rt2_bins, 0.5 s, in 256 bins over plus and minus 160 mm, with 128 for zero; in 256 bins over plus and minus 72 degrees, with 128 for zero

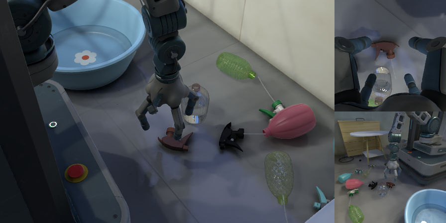R 84 -464 119, 5 -3 -100, 100 -8 5, 107, tips 0 -63 158, 63 0 158, 0 63 158, -63 0 158. Camera -624 -83 966, 62 -33 -72, -47 -88 0

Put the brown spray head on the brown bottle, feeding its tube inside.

0 129 126 97 126 129 144 84 128 128 128 128 128 128 128 128 128 128 128 128
